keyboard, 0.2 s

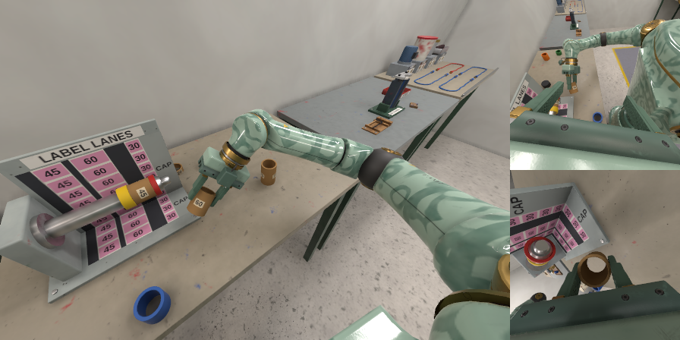R -129 361 283, -60 74 -30, 74 66 12, 47. L -245 83 57, 74 52 44, 38 21 -90, 110. Base. Camera 449, 0 69 73, 100 0 0

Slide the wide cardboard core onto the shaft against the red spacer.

R> a5 r5 w11 k6 e3 j4 x6
